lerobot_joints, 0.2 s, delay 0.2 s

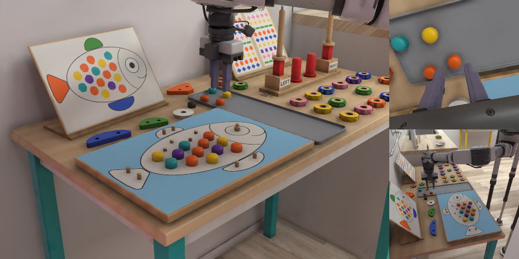R joints -22 98 102 98 84 77 36, 715 -226 828, 1 0 -100, -94 34 -1, 31. Torso joints 604. Base. Camera 254 837 1200, 41 -82 -40, -89 -45 -1
{"j1.pos": -22.2, "j2.pos": 97.9, "j3.pos": 101.9, "j4.pos": 97.9, "j5.pos": 83.9, "j6.pos": 77.2, "j7.pos": 35.6, "grip.pos": 28, "t1.pos": 604.3, "forward.pos": 0.0, "left.pos": 0.0, "turn_left.pos": 0.0}

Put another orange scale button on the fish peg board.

{"j1.pos": -21.7, "j2.pos": 95.5, "j3.pos": 104.6, "j4.pos": 97.5, "j5.pos": 86.6, "j6.pos": 74.8, "j7.pos": 35.2, "grip.pos": 28, "t1.pos": 604.3, "forward.pos": 0.0, "left.pos": 0.0, "turn_left.pos": 0.0}
